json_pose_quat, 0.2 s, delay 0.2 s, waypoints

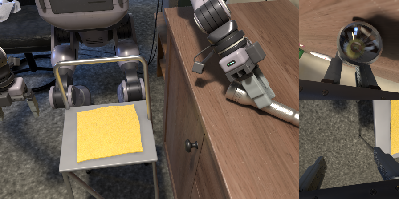R 520 -203 649, 0 0 -100, 0 100 0, 94. L 740 421 852, 61 48 -63, -75 62 -24, 28. Camera 1126 123 1277, -70 9 -71, 13 99 0
{"right": {"position": [0.520, -0.203, 0.649], "rotation": [0.001, 0.000, 1.000, 0.000], "gripper": 0.094}, "left": {"position": [0.740, 0.421, 0.852], "rotation": [0.421, -0.428, 0.796, 0.075], "gripper": 0.028}}

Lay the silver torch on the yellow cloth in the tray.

{"right": {"position": [0.521, -0.203, 0.648], "rotation": [0.000, 0.000, 1.000, 0.000]}, "left": {"position": [0.699, 0.416, 0.852], "rotation": [0.419, -0.428, 0.797, 0.074], "gripper": 0.000}}
